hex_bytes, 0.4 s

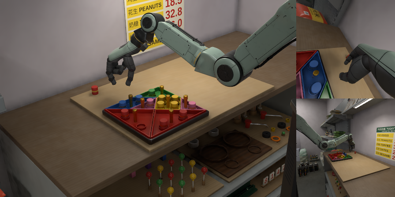R -132 638 1376, -3 100 0, -98 -3 21, 21, tips 19 28 149, 20 84 151, 8 52 90, -14 49 79. Base. Camera 726, -2 46 89, 100 4 0

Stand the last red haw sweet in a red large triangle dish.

735BC284E7EF7E1AF6D15800800800800800800800800800800800800800800800
